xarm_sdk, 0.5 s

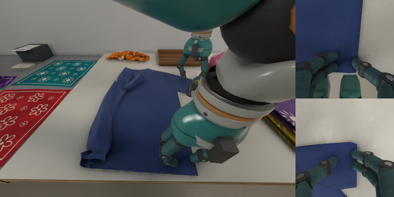R 569 -172 824, -2 -3 -100, -56 -83 3, 25, tips 0 -22 146, 12 21 147, -12 20 147. L 273 -75 819, 1 3 -100, -8 -100 -3, 25, tips 0 22 145, 12 -21 147, -12 -21 147. Base. Head 0 42. Camera 192 0 1049, 74 0 -67, 0 -100 0
right.set_servo_cartesian([568.9, -172.0, 823.6, 178.0, 0.2, -34.0])
right.set_gripper_position(170)
right.move_thumb(0.0, -21.8, 145.5)
right.move_index(11.5, 20.6, 146.7)
right.move_middle(-11.5, 20.3, 146.6)
left.set_servo_cartesian([272.6, -74.7, 819.3, -178.2, -0.3, -4.8])
left.set_gripper_position(169)
left.move_thumb(0.0, 21.6, 145.3)
left.move_index(11.5, -20.6, 146.7)
left.move_middle(-11.5, -20.5, 146.7)
base.move(0.0, 0.0, 0.0)
head.move(-0.1, 42.0)

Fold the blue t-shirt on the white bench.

right.set_servo_cartesian([569.0, -171.4, 816.3, 178.0, 0.2, -34.0])
right.set_gripper_position(141)
right.move_thumb(0.0, -18.2, 144.2)
right.move_index(11.5, 17.6, 145.7)
right.move_middle(-11.5, 17.3, 145.6)
left.set_servo_cartesian([272.6, -74.2, 812.0, -178.2, -0.3, -4.8])
left.set_gripper_position(127)
left.move_thumb(0.0, 15.9, 143.9)
left.move_index(11.5, -15.6, 145.4)
left.move_middle(-11.5, -15.8, 145.4)
base.move(0.0, -0.2, 0.0)
head.move(-0.2, 42.0)
